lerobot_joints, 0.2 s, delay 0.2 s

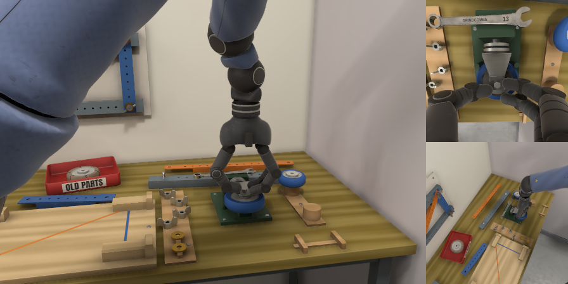R joints 7 139 -37 123 -42 28 -142, 403 -707 71, -1 0 -100, -23 -97 0, 15, tips 0 -19 159, 15 18 160, -15 18 160. Torso joints 466. Base. Camera -316 -415 434, 91 -28 -30, -30 -95 -2
{"j1.pos": 6.9, "j2.pos": 139.2, "j3.pos": -37.4, "j4.pos": 122.7, "j5.pos": -42.1, "j6.pos": 28.3, "j7.pos": -141.9, "grip.pos": 10, "thumb_x.pos": 0.0, "thumb_y.pos": -19.1, "thumb_z.pos": 158.6, "index_x.pos": 15.2, "index_y.pos": 18.3, "index_z.pos": 160.4, "middle_x.pos": -15.2, "middle_y.pos": 17.6, "middle_z.pos": 160.1, "t1.pos": 466.4, "forward.pos": 0.0, "left.pos": 0.0, "turn_left.pos": 0.0}

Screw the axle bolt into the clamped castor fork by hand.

{"j1.pos": 8.1, "j2.pos": 138.0, "j3.pos": -36.9, "j4.pos": 122.4, "j5.pos": -44.3, "j6.pos": 28.1, "j7.pos": -147.0, "grip.pos": 5, "thumb_x.pos": 0.0, "thumb_y.pos": -14.1, "thumb_z.pos": 158.6, "index_x.pos": 15.2, "index_y.pos": 13.3, "index_z.pos": 160.4, "middle_x.pos": -15.2, "middle_y.pos": 12.6, "middle_z.pos": 160.1, "t1.pos": 466.5, "forward.pos": 0.1, "left.pos": -0.2, "turn_left.pos": 0.0}
